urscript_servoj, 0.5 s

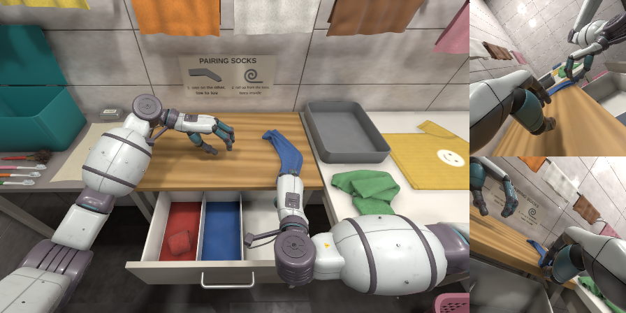R joints 77 50 -101 134 -33 -101 102, 578 -151 858, 65 -14 -75, 73 -16 67, 2, tips 22 48 152, 30 70 153, 6 71 154. L joints 58 24 -22 91 94 -80 -61, 708 47 899, 0 -50 -87, 0 87 -50, 36, tips 21 -30 153, 30 -86 154, 6 -86 154. Torso joints 453. Base. Head 0 48. Camera 208 0 1409, 67 0 -74, 0 -100 0
servoj([1.3474, 0.8718, -1.7542, 2.3446, -0.5764, -1.7574, 1.7803]) # right
rq_move(251) # right
set_thumb([0.022, 0.048, 0.152]) # right
set_index([0.030, 0.070, 0.153]) # right
set_middle([0.006, 0.071, 0.154]) # right
servoj([1.0048, 0.4213, -0.3792, 1.5845, 1.6425, -1.3938, -1.0687]) # left
rq_move(178) # left
set_thumb([0.021, -0.030, 0.153]) # left
set_index([0.030, -0.086, 0.154]) # left
set_middle([0.006, -0.086, 0.154]) # left
set_torso([0.453])
set_base([0.000, 0.000, 0.0000])
set_head([-0.0003, 0.8366])

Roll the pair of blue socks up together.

servoj([1.4142, 0.9078, -1.6071, 2.4027, -0.1161, -1.6945, 1.7221]) # right
rq_move(252) # right
set_middle([0.006, 0.072, 0.154]) # right
set_thumb([0.021, -0.029, 0.153]) # left
set_middle([0.006, -0.086, 0.155]) # left
set_base([0.000, 0.000, -0.0002])
set_head([-0.0003, 0.8347])
